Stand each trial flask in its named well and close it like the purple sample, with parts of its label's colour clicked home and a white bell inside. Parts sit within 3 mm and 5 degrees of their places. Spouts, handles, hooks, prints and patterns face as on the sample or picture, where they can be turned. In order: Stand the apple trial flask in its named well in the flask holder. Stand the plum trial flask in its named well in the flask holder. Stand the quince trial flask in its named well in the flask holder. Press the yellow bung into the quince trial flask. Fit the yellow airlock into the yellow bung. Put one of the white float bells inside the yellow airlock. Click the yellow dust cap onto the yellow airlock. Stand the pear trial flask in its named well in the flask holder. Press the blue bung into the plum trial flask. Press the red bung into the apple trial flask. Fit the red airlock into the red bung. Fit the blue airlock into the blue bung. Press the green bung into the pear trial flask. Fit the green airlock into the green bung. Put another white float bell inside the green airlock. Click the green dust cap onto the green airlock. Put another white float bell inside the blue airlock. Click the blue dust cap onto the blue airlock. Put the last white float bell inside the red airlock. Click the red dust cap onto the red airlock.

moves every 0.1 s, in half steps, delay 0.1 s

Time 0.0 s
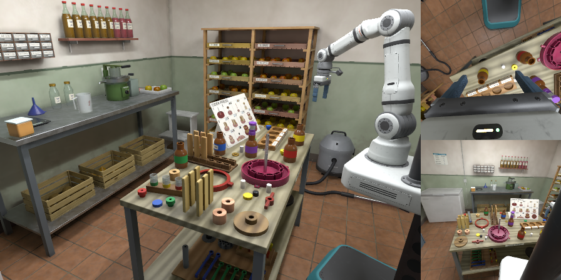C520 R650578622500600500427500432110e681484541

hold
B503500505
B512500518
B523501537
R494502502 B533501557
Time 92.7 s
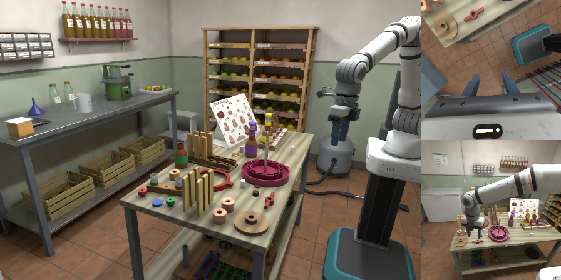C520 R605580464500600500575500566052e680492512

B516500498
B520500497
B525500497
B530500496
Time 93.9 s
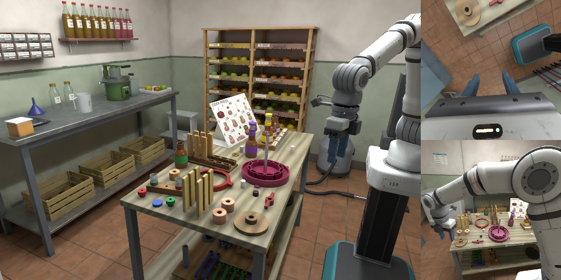C520 R588580430500600500575500567052e662492477

B555498493
B556498493
B557497494
B557497495
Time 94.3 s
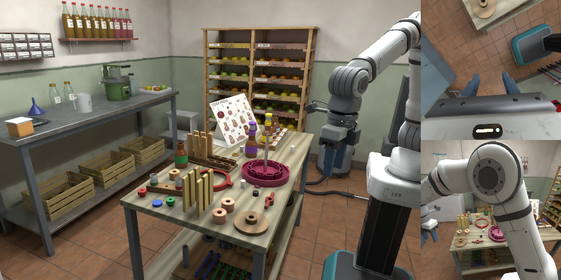C520 R577580410500600500575500566052e651492458

B557497497
B556497500
B555497502
B554497503
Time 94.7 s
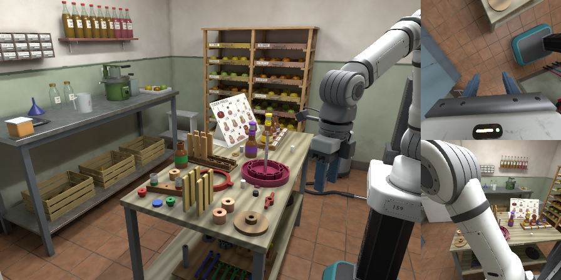C520 R564581392500600500576500565052e640492438

B552497505
B550497506
B547497507
B544497508
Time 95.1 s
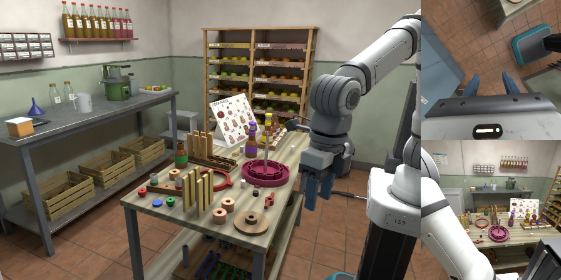C520 R553581374500600500577500564052e629492420

B541497509
B538497510
B535497510
B531498510
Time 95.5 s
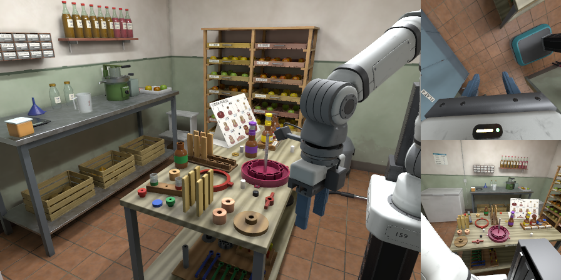C520 R544580360500600500577500564052e620492405

B526498510
B522498510
B518498510
B513498510
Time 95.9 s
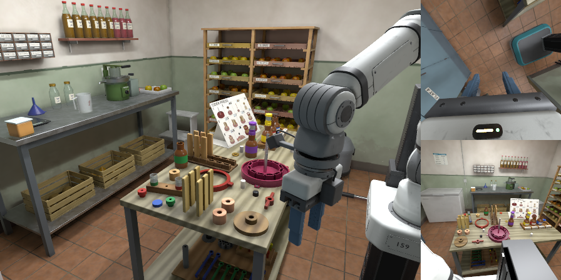C520 R539580351500600500577500564052e615492396

B508498510
hold
hold
hold
